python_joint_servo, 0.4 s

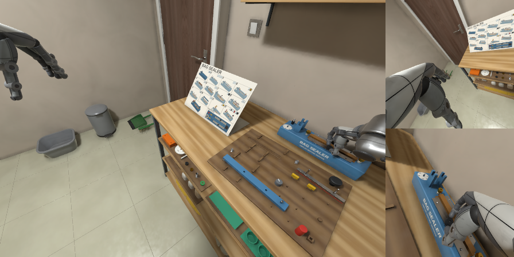R joints 39 90 -59 104 50 -45 65, 625 -571 73, 2 -3 -100, 95 -31 3, 12, tips 16 30 122, 18 71 124, 7 47 73, -11 44 66. L joints 45 112 -11 130 102 -75 48, 472 398 414, 0 0 -100, -100 0 0, 104, tips 9 10 133, 25 -112 135, 6 -113 135, -11 -113 131. Torso joints 661. Base. Camera 138 4 569, 76 5 -65, 6 -100 0
right.servo_j([0.685, 1.565, -1.035, 1.819, 0.866, -0.780, 1.128])
right.gripper.move(0.012)
right.move_thumb(0.016, 0.030, 0.122)
right.move_index(0.018, 0.071, 0.124)
right.move_middle(0.007, 0.047, 0.073)
right.move_ring(-0.011, 0.044, 0.066)
left.servo_j([0.794, 1.962, -0.190, 2.274, 1.789, -1.315, 0.838])
left.gripper.move(0.104)
left.move_thumb(0.009, 0.010, 0.133)
left.move_index(0.025, -0.112, 0.135)
left.move_middle(0.006, -0.113, 0.135)
left.move_ring(-0.011, -0.113, 0.131)
torso.move(0.661)
base.move(0.000, 0.000, 0.000)

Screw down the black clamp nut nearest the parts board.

right.servo_j([0.788, 1.586, -1.066, 1.648, 1.695, -0.562, -0.079])
right.gripper.move(0.013)
right.move_thumb(0.017, 0.030, 0.122)
right.move_middle(0.007, 0.046, 0.079)
right.move_ring(-0.011, 0.043, 0.071)
left.servo_j([0.794, 1.961, -0.189, 2.275, 1.787, -1.317, 0.838])
base.move(0.000, 0.000, -0.001)
